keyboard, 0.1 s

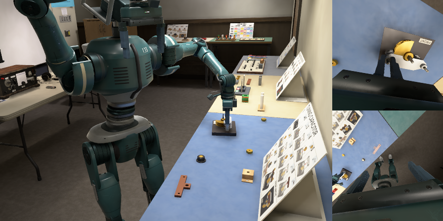R -67 121 847, 0 100 0, -76 0 -65, 110. L 282 559 1367, 2 100 0, 17 -1 98, 15. Base. Camera 631, -1 34 94, 100 4 0

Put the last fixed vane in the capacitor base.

L> z15
